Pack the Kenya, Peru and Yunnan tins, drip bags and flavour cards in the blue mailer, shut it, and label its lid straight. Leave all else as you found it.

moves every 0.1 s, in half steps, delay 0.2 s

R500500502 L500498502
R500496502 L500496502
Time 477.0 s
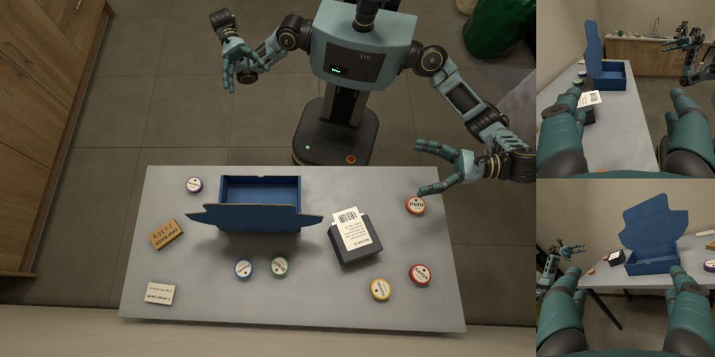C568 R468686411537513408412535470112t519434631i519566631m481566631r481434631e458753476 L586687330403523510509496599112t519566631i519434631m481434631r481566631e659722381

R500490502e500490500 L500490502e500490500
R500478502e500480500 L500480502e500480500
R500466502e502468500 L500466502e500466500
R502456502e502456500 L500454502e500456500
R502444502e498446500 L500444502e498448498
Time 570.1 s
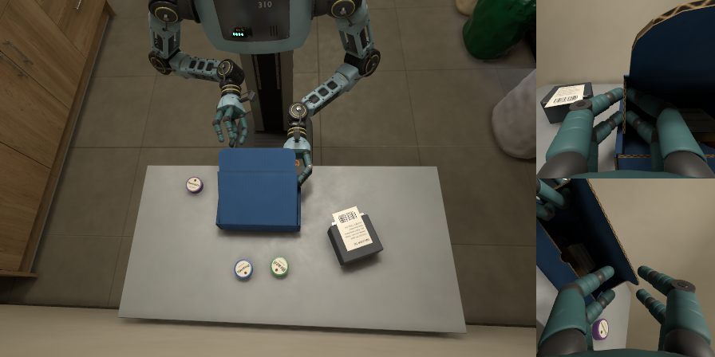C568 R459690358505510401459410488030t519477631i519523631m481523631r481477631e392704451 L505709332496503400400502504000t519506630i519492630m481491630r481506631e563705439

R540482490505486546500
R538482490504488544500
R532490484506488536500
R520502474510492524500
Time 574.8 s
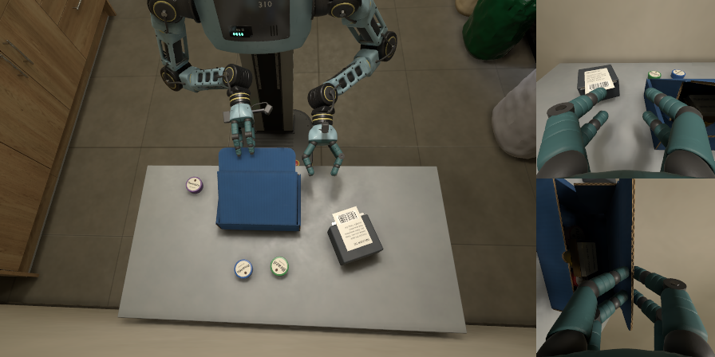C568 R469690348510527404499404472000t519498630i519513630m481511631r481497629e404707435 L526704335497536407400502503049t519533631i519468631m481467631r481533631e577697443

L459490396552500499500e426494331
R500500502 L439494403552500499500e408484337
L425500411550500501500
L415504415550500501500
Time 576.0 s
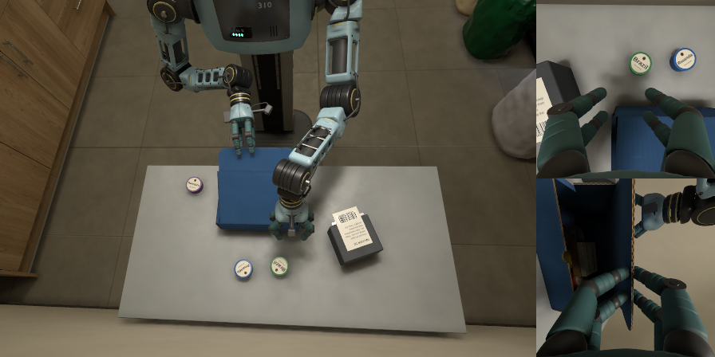C568 R469690348510527404499404473000t519498630i519513630m481511631r481497629e404708436 L499708293499594467400500503049t519533631i519468631m481467631r481533631e534675377

R500508504474498502500e474492506 L490554516502500500500
R500508502474500502500e476494504 L494550516
R500508500474500500500 L498534512
R500508498474500500500
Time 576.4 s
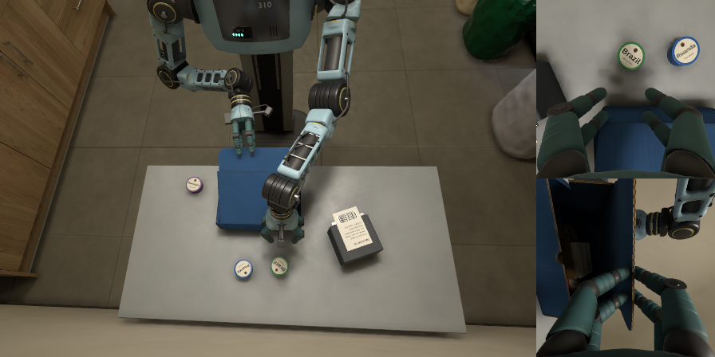C568 R469691348511515402500401485000t519498630i519513630m481511631r481497629e400707438 L494716294499597474400500503049t519533631i519468631m481467631r481533631e528672376

R500508498474500500500i500485494m500485493r500510495
R500508496474500500500
R500510492474498502500
R500510490474498502500i500483493m500484492r500509496
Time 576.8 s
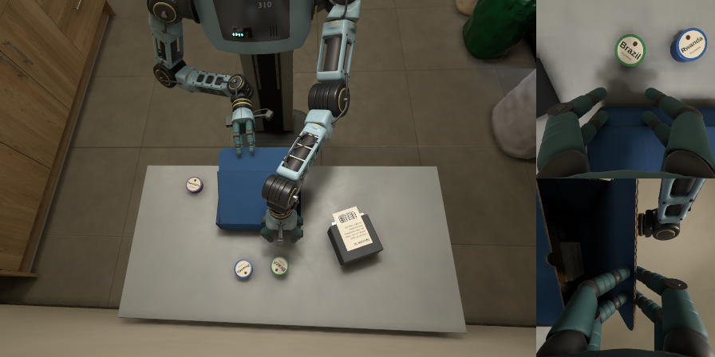C568 R469692348510501401500400499000t519499629i519514631m481512631r481497629e398706438 L494719295499597474400500503049t519533631i519468631m481467631r481533631e528673377

R500512486474500502500
R502514480474500500500 Lm500500501r500501501
R502516476474500500500t500505497r500508496
R502518474474500502500 Lr500502501
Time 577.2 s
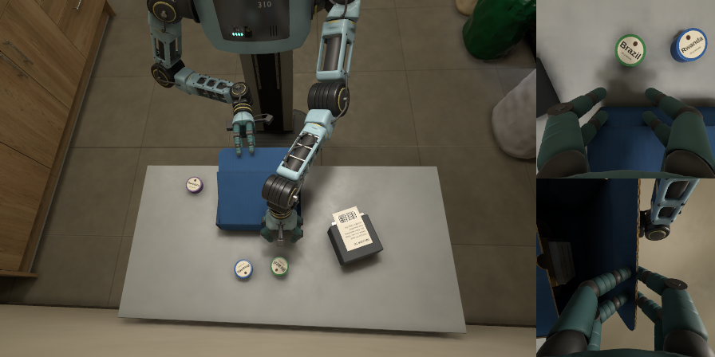C568 R469693348511486402500401514000t519500629i519515631m481512631r481498628e396705438 L494719295499597474400500503049t519533631i519468631m481467631r481532631e528673377

R502522466474500502500t500503499r500505498 L500506504500500500500
R502528460474500502500
R501532454478500500500i500481491m500482492r500504499 Lm500502500
R502534456484500500500 Lr500503500
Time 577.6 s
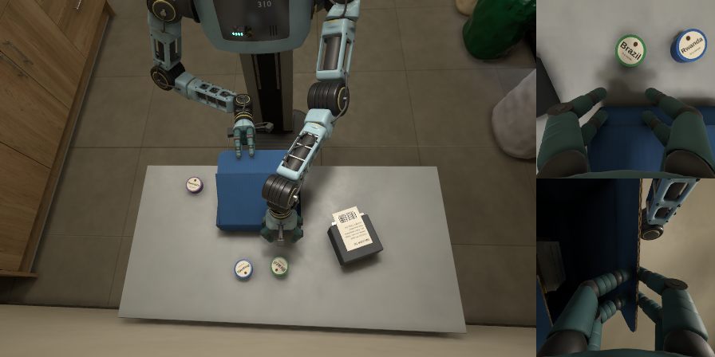C568 R469695345510471405501404529000t519502628i519515631m481513631r481500627e396705434 L494719294499597474400500503049t519533631i519467631m481466632r481532631e528673377

R502524468t500506498i500484493
hold
Rt500509496i500487494 Lm500502499
Lr500503500
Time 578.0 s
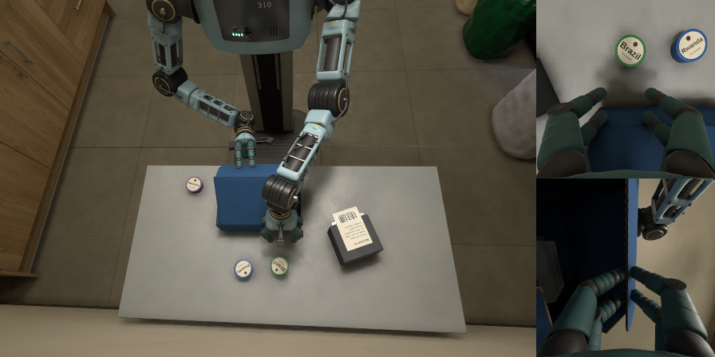C568 R469700339511461409501408539000t518497630i519512630m481513631r481498629e399705428 L494719294499597474400500503049t519533631i519468631m481466632r481532631e528673377

hold
Lr500504500
Re492492476
Re479478444
Re473462416 Lm500501500
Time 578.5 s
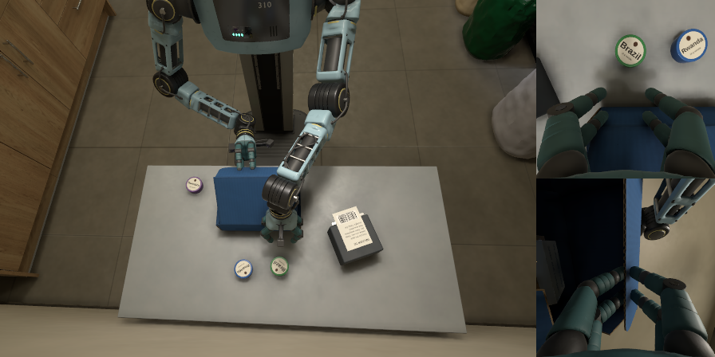C568 R469700338511461409502408540000t518497631i519512630m481513631r481497629e399705427 L494719294499597474400500503049t519533631i519468631m481467631r481532631e528673377

Re475450400
R502502498e481442396
Re491436394
Re503432396
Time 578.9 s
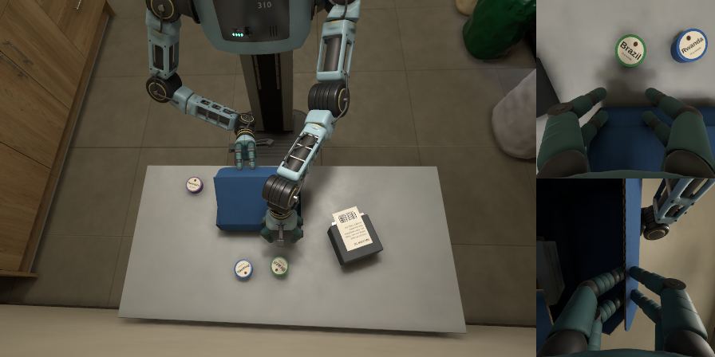C568 R469700338510461409501408540000t518497631i519512630m481513631r481497629e396700417 L494720294499597474400500503049t519533631i519468631m481467631r481533631e528673377

Re513428400
Rt500509496i500490496m500485494r500506497e523426406
Rt500504499i500496499m500494498r500503499e523440430 Lr500504500
Rt500499500i500501500m500501500r500499500
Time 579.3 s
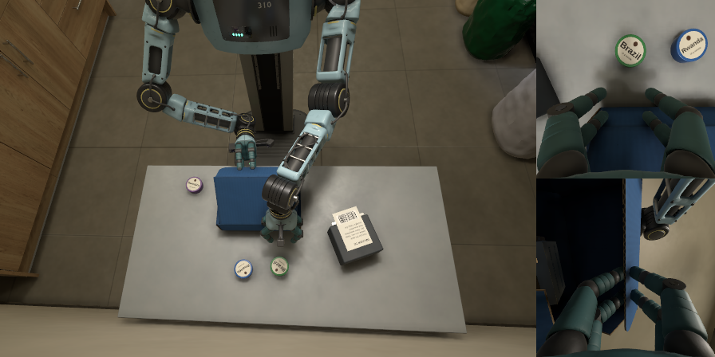C568 R469700338511461409501408540000t518497631i519512630m481513631r481497629e395690400 L494720294499597474400500503049t519533631i519468631m481467631r481533631e528674377

Rt500497500i500503500m500503500r500497500
R500498498t500495500i500504500m500504500r500495500 Lm500500501r500504501
R500498498500500500500t500482500i500514500m500513500r500484501 Lr500504501
Rt500475500i500526499m500524499r500476501
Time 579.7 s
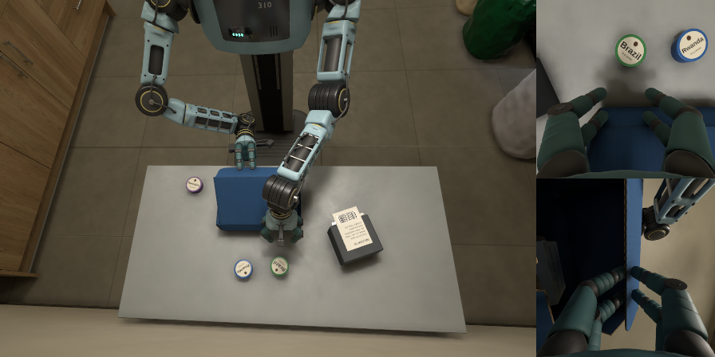C568 R469700338511461409501408539003t518496631i519514630m481516631r481496630e398683392 L494720294499597474400500503049t519533631i519468631m481467631r481533631e528674377

Ri500527498m500524498r500479501
Ri500521498m500519498
Ri500513498m500511498r500493500
Ri500506499r500497500
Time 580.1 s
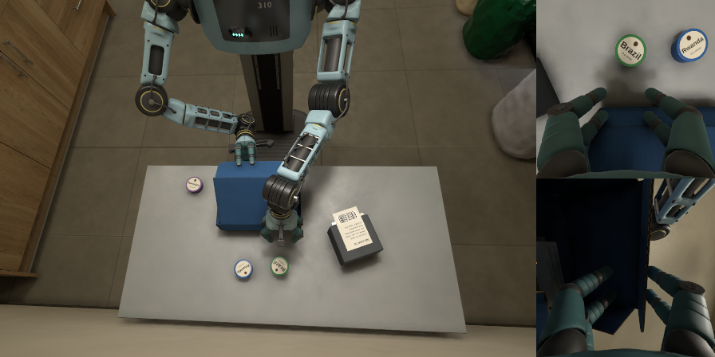C568 R469700337511461409501408540049t518472631i519538630m481537631r481476631e398683392 L494720294499597474400500503049t519533631i519468631m481467632r481534631e528674377

Ri500495501m500501500 Lr500502500
Ri500490502m500497501
Ri500489502m500494501 Lm500500499
R500500504i500490502m500490502 Lr500501500
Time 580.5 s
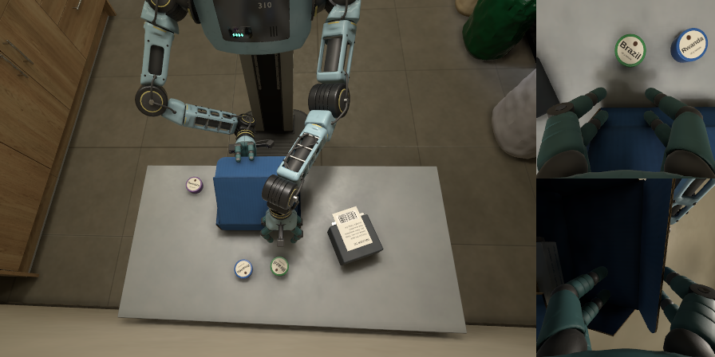C568 R469700337511461409501408539063t518469631i519549629m481548629r481470631e398683392 L494720294499597474400500503049t519533631i519468631m481467632r481535631e528674377

R500500514506502500500i500491501m500488501
R500498528514502500500i500491501m500488501
R503496546524504500500m500490500 Lr500501500
R503494562530504498500i500495500m500491500
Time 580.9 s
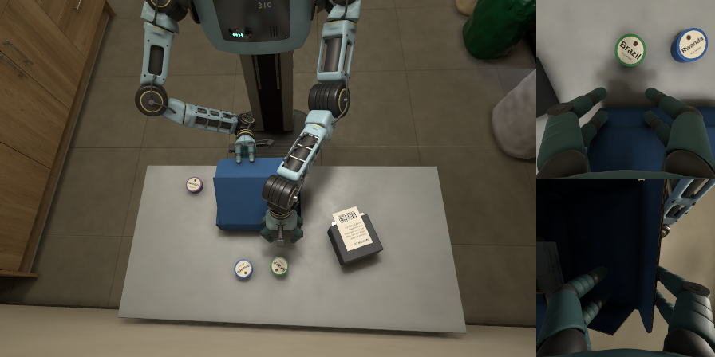C568 R469700338511461408501408539055t518469631i519540631m481540631r481470631e398683392 L494720294499597474400500503049t519533631i519468631m481467631r481534631e528674377

R503490566536504498500i500499500m500493500e484504510 Lr500501500
R503484558538506498500i500501500m500494500 Lr500500499
R502476544538506498500i500499499 Lr500499500
R502470530538506498500i500497500m500500499
